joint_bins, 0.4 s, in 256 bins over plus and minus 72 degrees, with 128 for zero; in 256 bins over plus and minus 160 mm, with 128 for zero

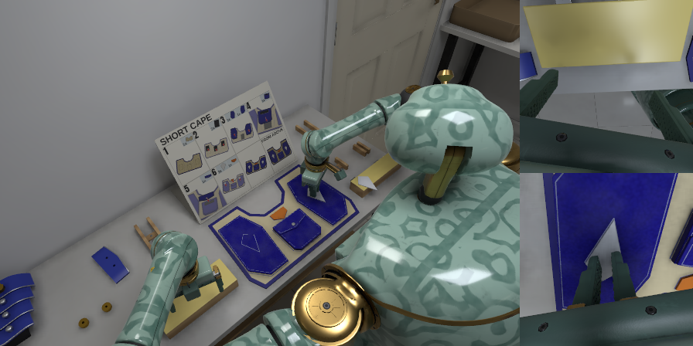R joints 88 34 -98 103 104 -93 76, 462 -132 829, 0 0 -100, -40 92 0, 14. L joints 99 81 -98 127 116 -101 62, 370 358 915, -1 0 -100, -27 -96 0, 110. Torso joints 285. Base. Camera -51 420 1746, 56 -38 -74, -63 -78 -8

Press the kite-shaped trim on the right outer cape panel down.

137 138 128 142 138 122 132 114 128 128 128 129 128 128 128 255 128 128 128 128
